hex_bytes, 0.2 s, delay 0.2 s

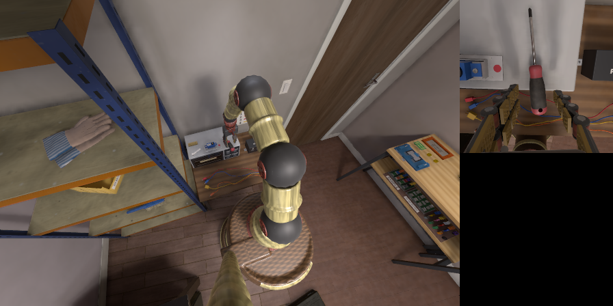R 5 940 608, 1 100 -1, 93 0 38, 56. Base. Camera 1002, 0 88 48, 100 0 0

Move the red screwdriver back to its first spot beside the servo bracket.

80480788E800800800D52800800800
